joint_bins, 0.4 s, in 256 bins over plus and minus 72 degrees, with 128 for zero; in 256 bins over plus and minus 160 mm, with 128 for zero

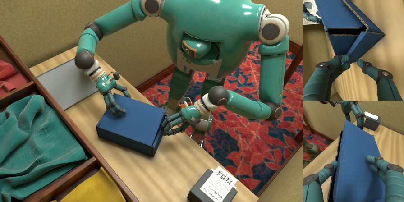R joints 32 59 -2 113 100 -74 23, 450 -204 872, 15 75 -64, 97 2 25, 70, tips 0 -45 146, 12 38 146, -12 47 146. L joints 45 27 -29 125 32 -74 9, 477 -12 839, 50 -59 -63, -41 49 -77, 16, tips 0 17 145, 12 -17 147, -12 -15 147. Torso joints 417. Base. Camera 997 107 1669, -59 -22 -77, -37 93 2

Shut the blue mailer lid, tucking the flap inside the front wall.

128 128 128 128 128 127 128 116 128 124 128 128 131 128 128 132 128 128 128 128 128 128 128 128 3 128 128 128 128 129 128 128 128 128 128 128 128 128
